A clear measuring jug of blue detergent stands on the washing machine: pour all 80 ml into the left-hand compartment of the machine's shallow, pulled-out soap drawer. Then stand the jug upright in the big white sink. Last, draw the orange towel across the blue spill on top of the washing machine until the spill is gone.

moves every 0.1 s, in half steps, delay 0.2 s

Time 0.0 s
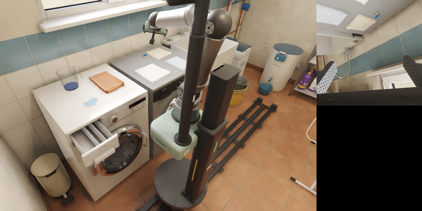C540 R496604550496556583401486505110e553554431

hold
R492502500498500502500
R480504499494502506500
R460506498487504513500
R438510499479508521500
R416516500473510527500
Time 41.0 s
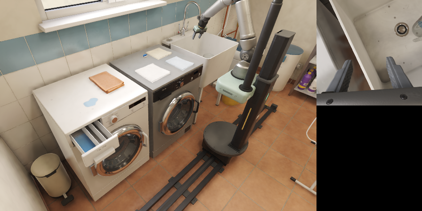C540 R586663687483591539592500540057e632560600

R421490437500476500500
R421492437498476500500
R425494441498478500500
R438496449500480500503
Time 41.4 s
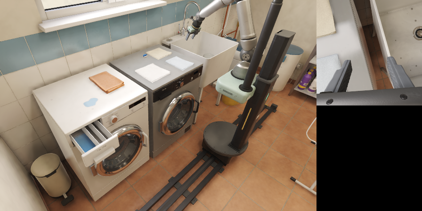C540 R566660671476591534581500558058e630558593

R456496462500486500500
R475496479500492500500
R488498491
R496500498
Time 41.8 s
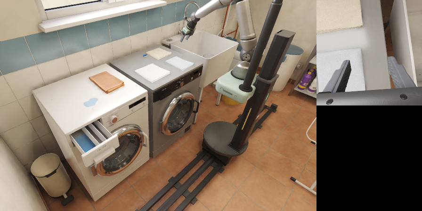C540 R556659662472591531574500567061e628558591

hold
hold
hold
hold
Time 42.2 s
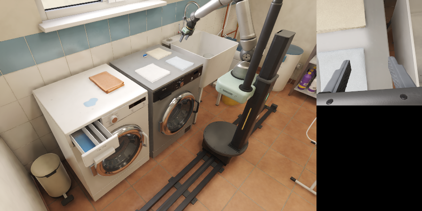C540 R555659662472591531574500567061e628559591

B500501500
B500504500
B500509500
B500516500
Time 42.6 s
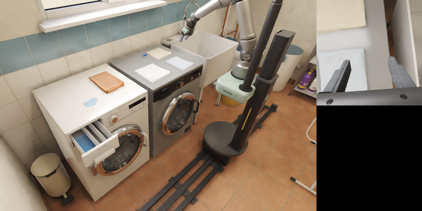C540 R555659662472591531574500567061e628559591

B500523500
B500529500
B500534500
B500539500
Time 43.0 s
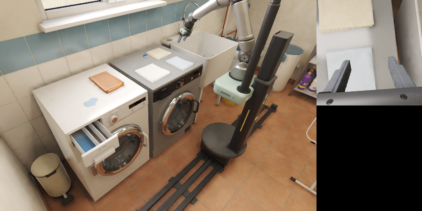C540 R549659656472591531574500567061e623559586

B499544500
B499549500
B500554499
B500558499
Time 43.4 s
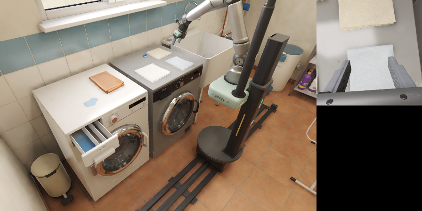C540 R534659642472591531574500567061e606559570

B500561500
B499564500
B499567500
B500569500
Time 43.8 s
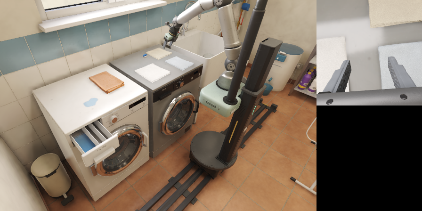C540 R514659623472591531574500567061e587559552

B499570500
B499570500
B500571500
B499571499
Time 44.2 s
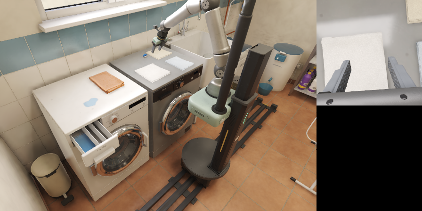C540 R494659604472591531574500567061e570559536

B499570499
B500568500
B499566500
B499564500
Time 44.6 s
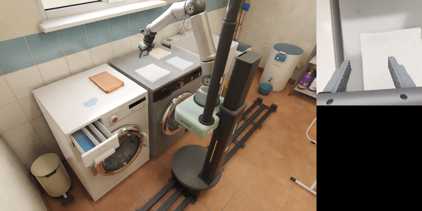C540 R469659580472591531574500567061e541559509

B500561500
B499558500
B499554500
B500549500
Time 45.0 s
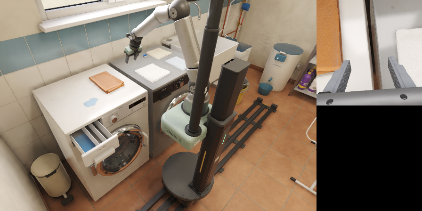C540 R449659561472591531574500567061e521559490

B500544499
B499539499
B499534500
B500528500
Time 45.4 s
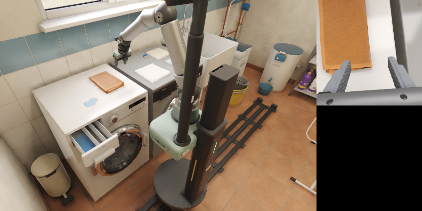C540 R435659549472591531574500567061e509559479

B500522500
B500516500
B500510500
hold
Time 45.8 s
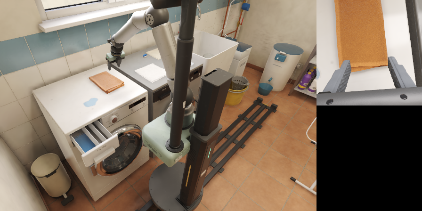C540 R426659540472591531574500567061e498559469

hold
hold
hold
hold
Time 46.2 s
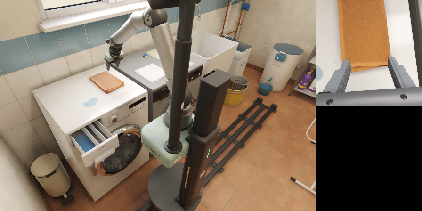C540 R426659540472591531574500567061e498559468

R494510506
R485524513
R471544521
R459562530500498500500
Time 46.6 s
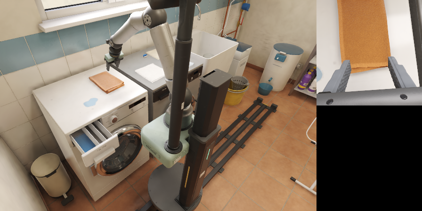C540 R424662541472591531574500567061e496560470

R450574538
R448578540500498502500
R453578536
R459574534502498502500
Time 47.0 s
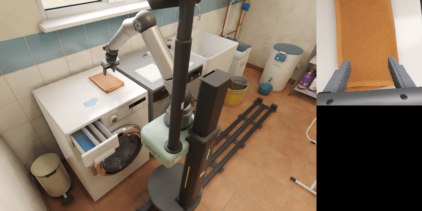C540 R415675548472591531574500568061e486567477

R471564523
R483554515
R490540510500500500500
R494530506
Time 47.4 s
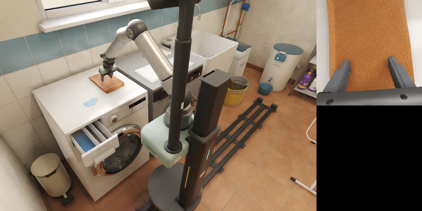C540 R407692554471591531573500568061e474581488

R498514502500500500497
hold
R500508500500500500497
hold
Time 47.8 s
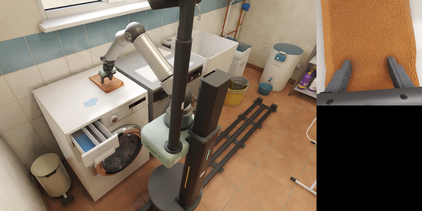C540 R406695555471591531573500568058e473583490

hold
hold
R500506500500500500490
R500506500500500500490
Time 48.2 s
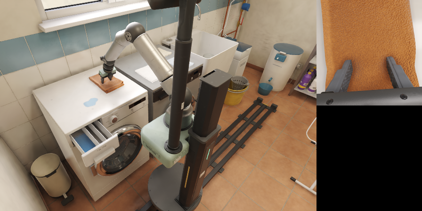C540 R406695555471590531573500568056e473583490

R502506500498500498493
hold
hold
R500506498500500500500
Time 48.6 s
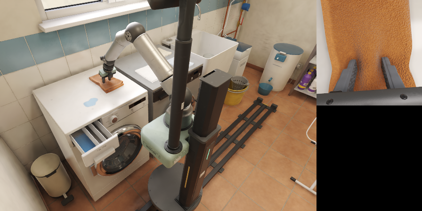C540 R406695555471591531573500568040e473583490

R500508498500500500490
R500506500500500500490
R502506500500500498491
hold
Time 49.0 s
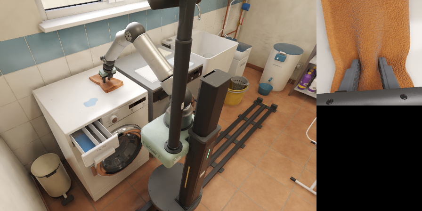C540 R406695555470590531573500568031e473583490

hold
hold
R502508498498500500490
R502508498498500500490
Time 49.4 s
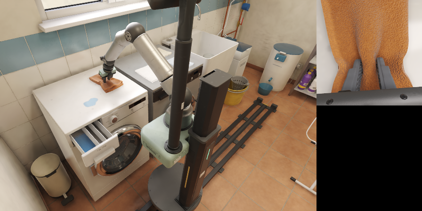C540 R406695555471590531573500568024e473583489

R502506500500500498490
hold
R502508500500500498491
R502508498500500500491
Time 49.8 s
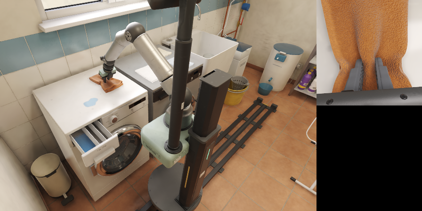C540 R406695555471590531573500568018e473583489

R502506498498500500491
R502508500498500498500
hold
hold
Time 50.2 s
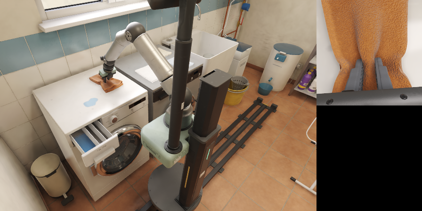C540 R406695555470590531573500569018e473583490

R502494498
R502476498
R500446498
R498422492
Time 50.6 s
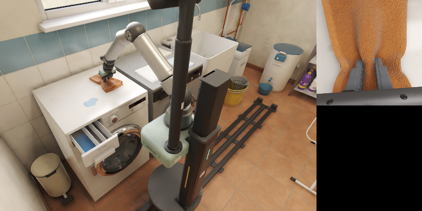C540 R406693555471591531573500568017e474582489

R492420464
R487434434
R480462413
R478488401
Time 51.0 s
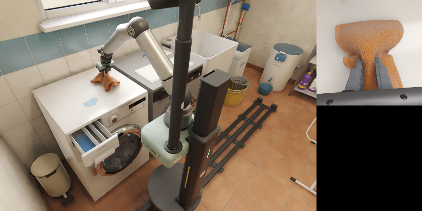C540 R405677547471591531573500569017e478573480

R476502397
R478502397
R478502397
R478502397500500498500
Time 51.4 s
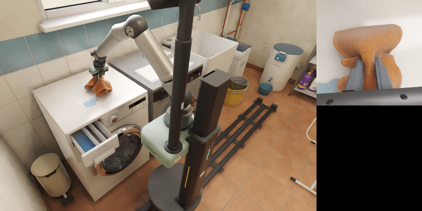C540 R400675527471591531573500568017e477569469

R478502403
R480502415
R487502438
R492500462
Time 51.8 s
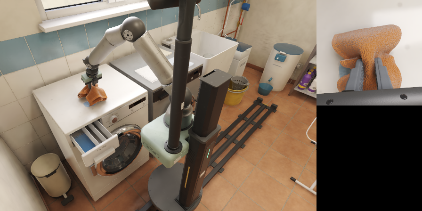C540 R395676505472591531573500569017e475567455

R495500484
hold
hold
R500500500
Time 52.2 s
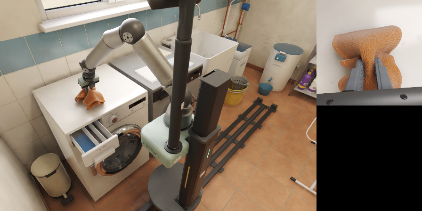C540 R394676498472591531573500569017e475567449

hold
R500510498
R500522498
R498540498
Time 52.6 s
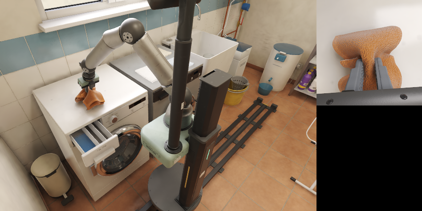C540 R394676498472591530573500569017e475567449

R496556496502500502500
R494558496
R494550494
R490538492
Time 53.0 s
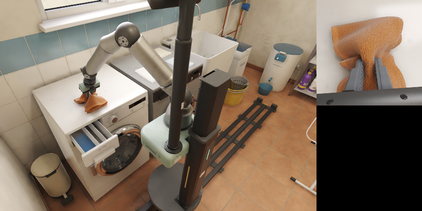C540 R393688497471590531573500569017e468572448

R483526487
R479514481
R477508477
R473506477
